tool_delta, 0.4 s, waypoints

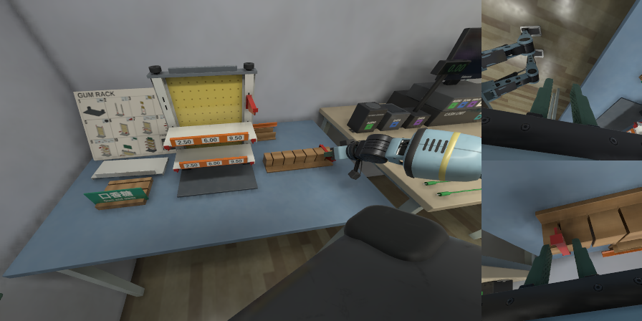R 390 455 521, -10 71 70, -99 1 -15, 32. L -336 280 9, 23 97 3, -27 3 96, 28. Base. Head -29 43. Camera 522, 0 69 73, 100 0 0

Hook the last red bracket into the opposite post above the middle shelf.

R504500504 L500500500 B500500500 E500500
